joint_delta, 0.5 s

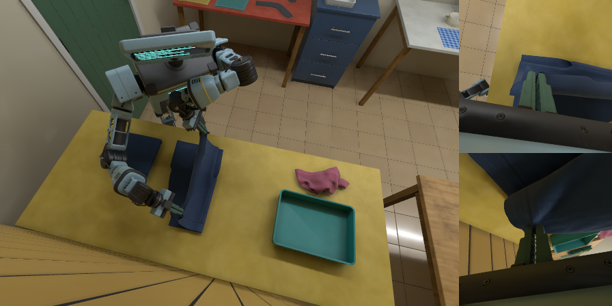R joints 75 37 -27 86 68 -79 -15, 651 -267 136, 45 47 -76, -65 76 8, 4. L joints 146 -2 -99 110 102 -99 -26, 373 -3 231, 34 37 -86, 73 -68 -1, 3. Torso joints 406. Base. Camera 947 -205 1126, -40 25 -88, 48 87 3

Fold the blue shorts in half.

R592412463394469504486496 L531567468507467475426497 B500500500
